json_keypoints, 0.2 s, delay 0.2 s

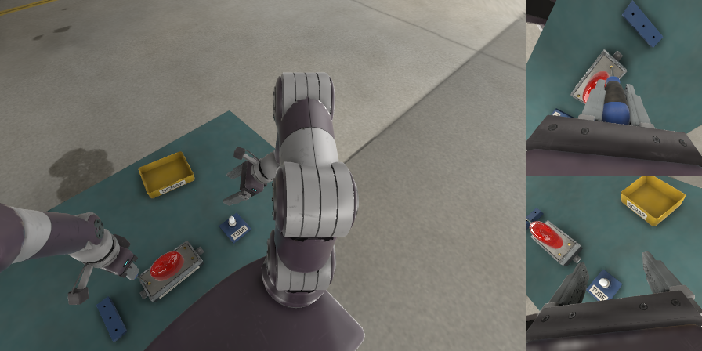R 385 -256 179, 51 52 -68, 72 -69 1, 85. L 353 90 194, 1 5 -100, 87 50 3, 30. Base. Camera -4 -49 854, 43 -38 -82, -66 -75 0
{"right": {"points": [323.2, -319.0, 260.7, 346.8, -219.9, 178.4, 422.5, -293.0, 179.3]}, "left": {"points": [352.5, 84.0, 313.7, 375.1, 102.5, 194.7, 331.7, 77.7, 193.1]}, "base": [0.0, 0.0, 0.000]}

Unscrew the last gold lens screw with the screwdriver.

{"right": {"points": [323.4, -319.2, 260.5, 347.0, -220.1, 178.2, 422.7, -293.1, 179.2]}, "left": {"points": [349.9, 86.3, 314.4, 374.4, 81.1, 195.3, 337.0, 97.4, 193.9]}, "base": [0.0, 0.1, 0.000]}
